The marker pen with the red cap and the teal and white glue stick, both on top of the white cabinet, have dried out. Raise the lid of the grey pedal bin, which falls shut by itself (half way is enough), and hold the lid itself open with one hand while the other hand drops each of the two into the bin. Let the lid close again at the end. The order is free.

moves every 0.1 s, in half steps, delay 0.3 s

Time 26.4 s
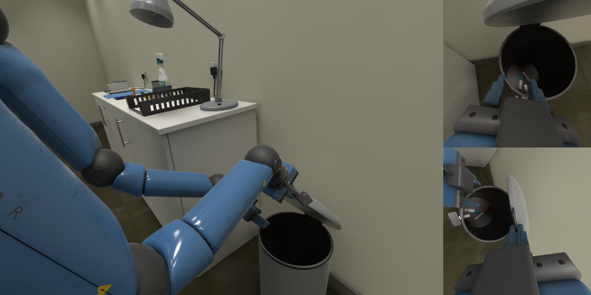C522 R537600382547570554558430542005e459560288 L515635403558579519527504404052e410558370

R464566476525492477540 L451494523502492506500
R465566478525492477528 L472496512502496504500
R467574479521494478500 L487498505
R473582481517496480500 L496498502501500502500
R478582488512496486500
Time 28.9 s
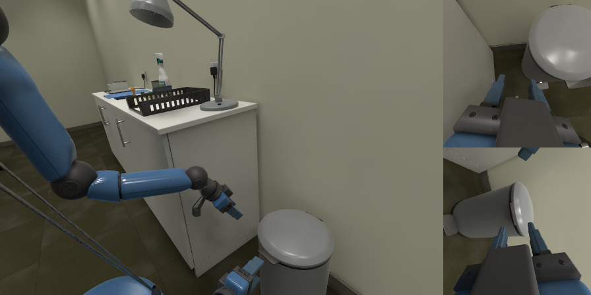C522 R509637355558529576525405518046e441562266 L498632410550583525534508406052e397561367

hold
hold
hold
hold
hold
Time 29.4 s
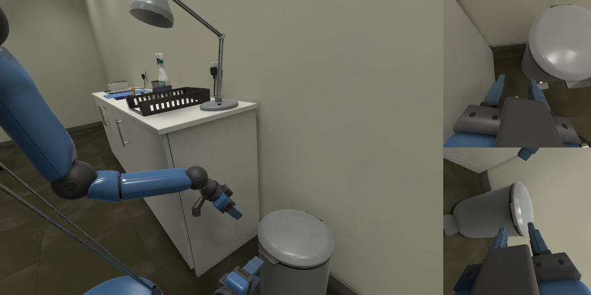C522 R509637355558529576525405518046e441562266 L498632410550583525534508406052e397561367

done
